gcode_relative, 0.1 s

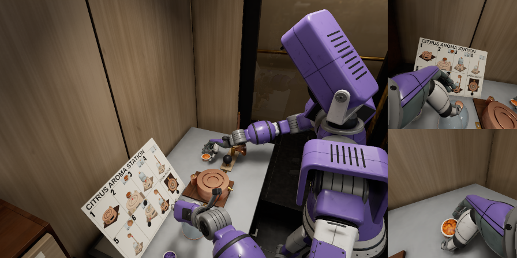R 540 -257 888, 41 49 -77, 76 -65 0, 45, tips 15 6 125, 15 87 125, 6 44 74, -10 40 66. L 416 199 1056, 18 -69 -70, -97 -25 0, 40, tips 15 -19 124, 24 -75 125, 7 -75 125, -10 -40 66. Base. Camera 139 681 1749, 37 -74 -55, -91 -41 -5

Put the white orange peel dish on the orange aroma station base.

T1 G91 G1 X0.3 Y0.0 Z-0.6
T2 G91 G1 X0.0 Y0.0 Z0.0 A0.0 B0.0 C0.0 S40.3
